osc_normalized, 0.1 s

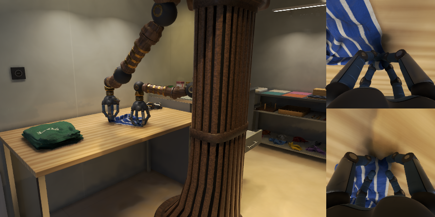R 556 21 818, 0 0 -100, 30 95 0, 52, tips 0 -36 178, 36 0 178, 0 36 178, -36 0 178. L 780 131 845, 0 0 -100, -72 70 0, 2, tips 0 11 175, 9 2 173, 2 -10 174, -10 3 174. Base. Camera -752 1102 1319, 68 -70 -22, -71 -70 0

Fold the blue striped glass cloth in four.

[0.011, 0.001, 0.003, 0.000, 0.000, 0.000, 1.00, 0.000, 0.075, -0.047, -0.099, 0.000, -0.070, 0.003, -0.101, -0.071, 0.101, 0.000, -0.071, 0.000, 0.000, 0.000, 0.000, 0.000, 0.000, 1.00, 0.000, 0.000, 0.000, 0.000, 0.000, 0.000, 0.000, 0.000, 0.000, 0.000, 0.000, 0.000, 0.000, 0.000, 0.000]
